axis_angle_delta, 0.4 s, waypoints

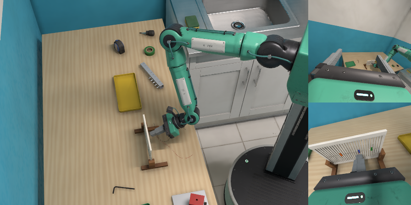R 321 -650 86, 48 -72 -50, -83 -55 0, 0. L 581 34 624, 18 -98 -7, -98 -19 7, 110. Camera 1245 -203 1655, -55 -26 -79, -41 91 -2

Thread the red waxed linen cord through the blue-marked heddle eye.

right position: 0.4 -0.6 0.2; rotation: -0.36 -0.24 0.90 0.1
left position: 0.0 0.0 0.0; rotation: -0.72 -0.69 -0.03 0.1
